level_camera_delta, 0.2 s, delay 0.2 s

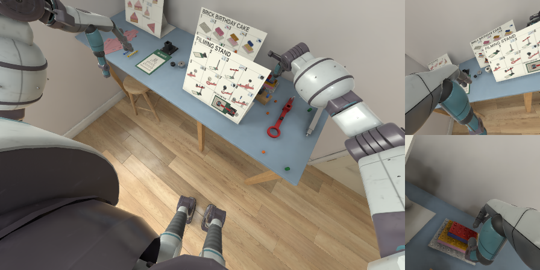R 441 614 663, -6 100 6, 62 -1 78, 16, tips 24 32 133, 26 83 135, 9 54 92. L -306 332 449, 0 100 0, -31 0 -95, 119, tips 21 14 152, 30 -130 154, 6 -130 154. Base. Camera 679, 0 91 41, 100 0 0

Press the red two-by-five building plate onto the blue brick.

R500494500500500500501t500500500i500500500m500500501 L500500500500500500500 B500500500
